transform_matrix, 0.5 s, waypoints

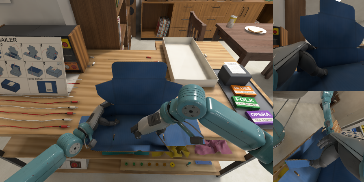R 383 -46 92, 20 -6 -98, -9 99 -8, 60, tips 14 10 124, 21 84 126, 4 85 126. L 513 93 34, 39 -77 -51, -85 -9 -52, 59, tips 16 -10 124, 21 -84 126, 4 -84 125. Base. Head 0 46. Camera 151 0 554, 70 0 -72, 0 -100 0
right matrix: -0.976 -0.090 0.200 0.383 -0.104 0.993 -0.059 -0.046 -0.194 -0.078 -0.978 0.092; gripper: 0.060; thumb: 0.014 0.010 0.124; index: 0.021 0.084 0.126; middle: 0.004 0.085 0.126
left matrix: -0.351 -0.850 0.392 0.513 -0.637 -0.090 -0.766 0.093 0.687 -0.518 -0.510 0.034; gripper: 0.059; thumb: 0.016 -0.010 0.124; index: 0.021 -0.084 0.126; middle: 0.004 -0.084 0.125
base: 0.000 0.000 0.000
head: 0.000 0.800

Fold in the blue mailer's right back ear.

right matrix: -0.729 -0.435 0.529 0.472 -0.389 0.899 0.203 -0.145 -0.563 -0.058 -0.824 0.098; gripper: 0.059; thumb: 0.015 0.010 0.124; index: 0.021 0.084 0.125
left matrix: -0.340 -0.858 0.384 0.512 -0.641 -0.087 -0.763 0.092 0.688 -0.506 -0.520 0.022; gripper: 0.063; thumb: 0.004 -0.005 0.123; index: 0.020 -0.080 0.125
head: 0.001 0.801
